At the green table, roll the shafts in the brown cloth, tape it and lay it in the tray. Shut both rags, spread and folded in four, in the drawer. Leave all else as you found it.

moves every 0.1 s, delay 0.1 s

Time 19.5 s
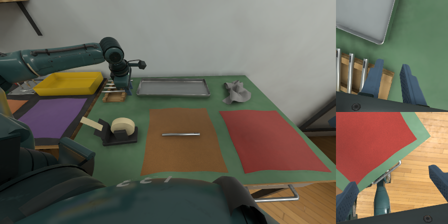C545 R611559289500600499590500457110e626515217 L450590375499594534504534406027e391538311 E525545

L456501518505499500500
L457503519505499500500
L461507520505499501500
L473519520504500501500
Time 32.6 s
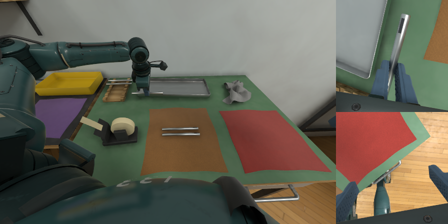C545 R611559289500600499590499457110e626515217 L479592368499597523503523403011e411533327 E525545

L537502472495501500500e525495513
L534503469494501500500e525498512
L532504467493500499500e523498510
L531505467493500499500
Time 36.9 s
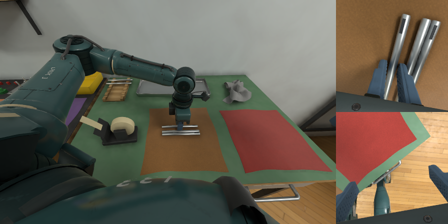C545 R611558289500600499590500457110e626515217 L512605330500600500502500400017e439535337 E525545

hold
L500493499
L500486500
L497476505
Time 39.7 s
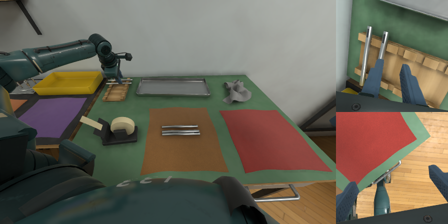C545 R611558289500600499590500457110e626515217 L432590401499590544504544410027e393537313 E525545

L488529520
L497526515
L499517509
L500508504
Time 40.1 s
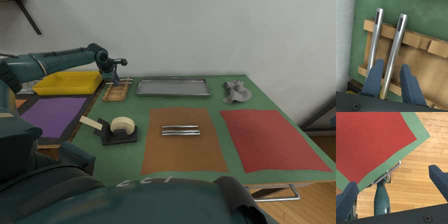C545 R611558289500600499590500457110e626515217 L427600408499589545504545411027e397539317 E525545

hold
hold
L501500500500500500473
hold
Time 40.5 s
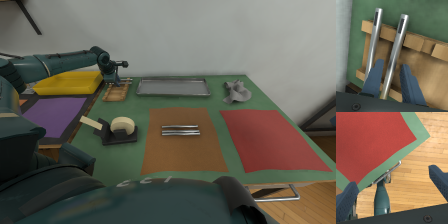C545 R611558289500600499590500457110e626515217 L427602409498589545504545411022e397540317 E525545

L500500500
hold
hold
hold
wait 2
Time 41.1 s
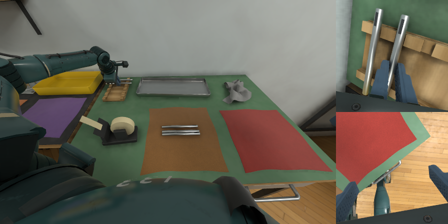C545 R611558289500600499590500457110e626515217 L427602409498589545504545411011e397540317 E525545

Re501496500 L500494499e499494499
L500487497
L503475494
L507469490
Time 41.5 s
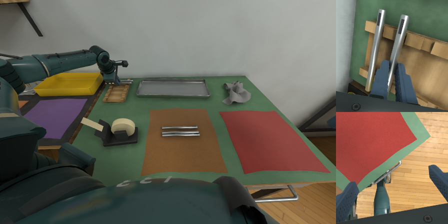C545 R611560289500600499590499457110e627516217 L428598407498589545504545411011e396539316 E525545

L518475484498500500500
L529488478496500500500
L534497476495500500500
L535500475495500500500
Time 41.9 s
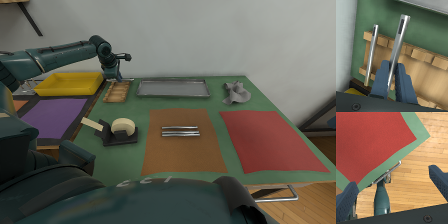C545 R611560289500600499590500457110e627516217 L438591399498591541504541409011e395538316 E525545

L536501475495501500500e507494506
L536502475495501500500
L535501475496500500500
L535502475496500500500
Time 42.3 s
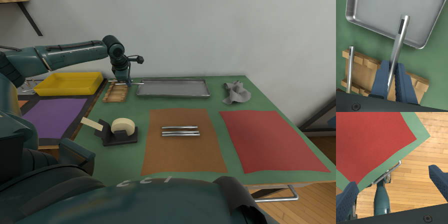C545 R611559289500600499590499457110e626515217 L454592388498594535504535406011e399536319 E525545

L535501475495501500500
L536501475495501500500
L536501475495500499500e515494511
L535501475495500499500e518493512
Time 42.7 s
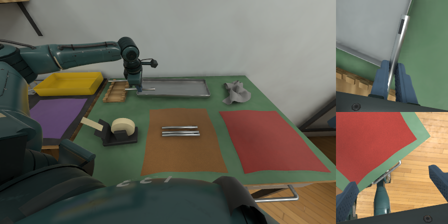C545 R611559289500600499590499457110e627515217 L469592377499596528503528404011e405534324 E525545

L535501475495501500500
L535501475496501500500
L535502473495500500500
L534503472494500500500
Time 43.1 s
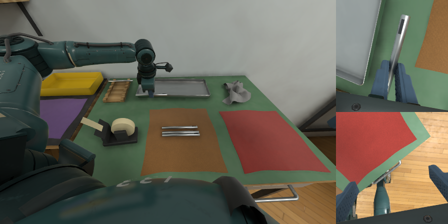C545 R611560289500600499590499457110e627515217 L484593366499598522503522402011e415533329 E525545

L533503471493500499500e524497511
L531504470493500499500e522496509
L530504469493501500500e524498509
L531504469493501500500e526500509
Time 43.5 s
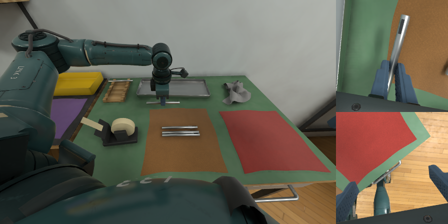C545 R611559289500600499590499457110e627515217 L498595352499599511503511401011e425531333 E525545

L532504469493500499500e527499508
L530506470493500499500e525501507
L523515475495500500500
L516523482496500500500
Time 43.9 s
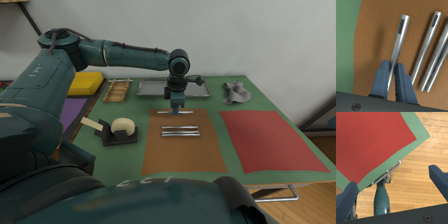C545 R611560289500600499590500457110e626515217 L510599340499600502502502400011e436533337 E525545

L508522490
L502515497
L500508499
hold
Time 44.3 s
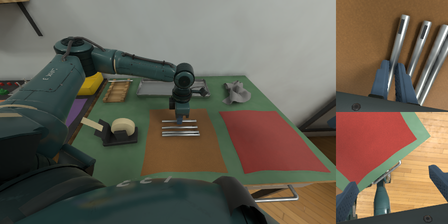C545 R611560289500600499590499457110e627515217 L512606337500600500502500400011e439536337 E525545

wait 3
L499499499
L499500497
L500500497
L500500497
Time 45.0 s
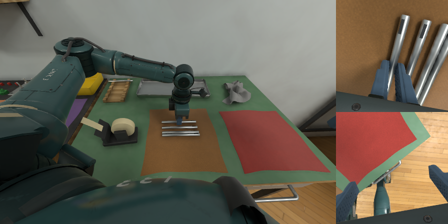C545 R611560289500600499590500457110e627516217 L512606336500600500502500400011e439536337 E525545

L500500496
L500500496
L500500496
L500499496
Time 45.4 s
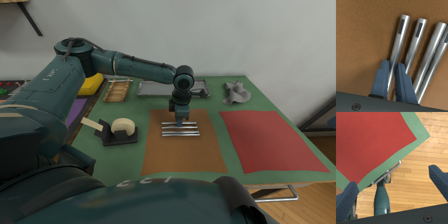C545 R611560289500600499590500457110e627515217 L512606335500600500502500400011e439536337 E525545

L500499496
L500500497
L500501497
L500502498
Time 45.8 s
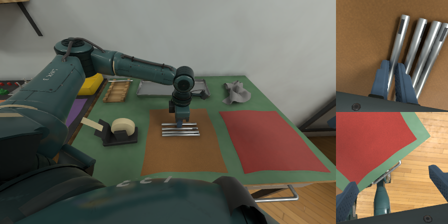C545 R611560289500600499590500457110e627515217 L512606333500600500502500400011e439537337 E525545

L500503499
hold
L500499500
hold
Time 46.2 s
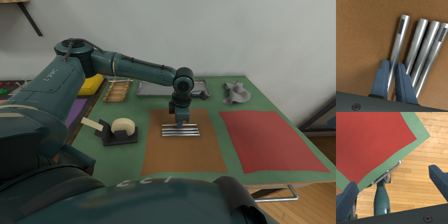C545 R611560289500600499590500457110e627516217 L512607333500600500502500400011e439537337 E525545

L500500500500500500500
hold
hold
hold
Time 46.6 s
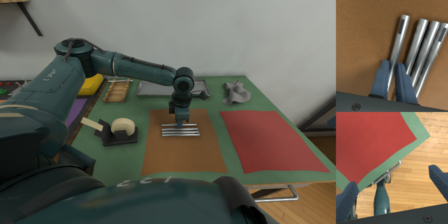C545 R611560289500600499590500457110e627516217 L512606333500600500502500400011e439537337 E525545

L500500500500500500510
L500500500500500500506
hold
hold
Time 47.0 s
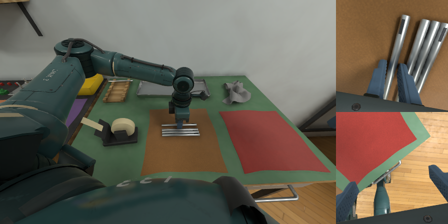C545 R611560289500600499590500457110e627515217 L512606333500600500502500400017e438537337 E525545

hold
hold
hold
hold
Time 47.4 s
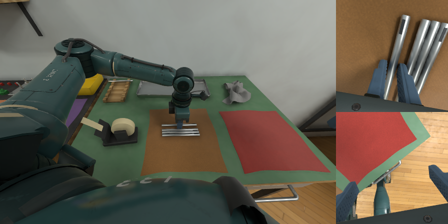C545 R611560289500600499590500457110e627515217 L512606333500600500502500400017e439537337 E525545

L500493500
L499485501
L496475505
L492470512502500501503
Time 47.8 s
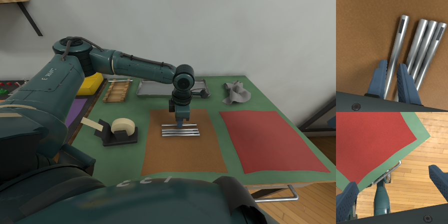C545 R611560289500600499590500457110e627516217 L512602333500600500502500400017e437534337 E525545

L485477525504500501500
L478488536505500500505
L474494541506500500500e478498494
L474495541507500500500e478496493
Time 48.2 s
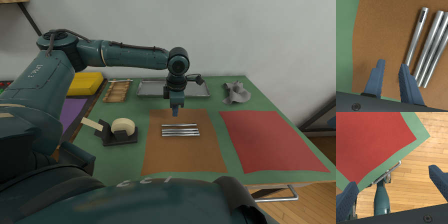C545 R611560289500600499590500457110e627515217 L504594345500600506502506400023e429532335 E525545

L475495541507500500500
L475496541507500501504
L475495541507500501500
L474495541507500500500
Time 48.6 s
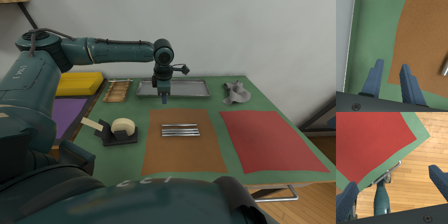C545 R611560289500600499590500457110e627516217 L494592363499599516502516401027e422532332 E525545

L471496539507500500500
L468497536507499500500e483500492
L464499530506499500500
L461499526506500501500
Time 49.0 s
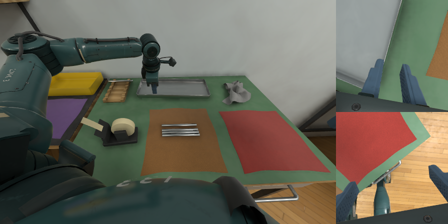C545 R611560289500600499590500457110e627516217 L481590380499597526503526403027e414533329 E525545

L459501524506500501500
L459500524505499500500
L459500524505499500500
L459500524506499500500
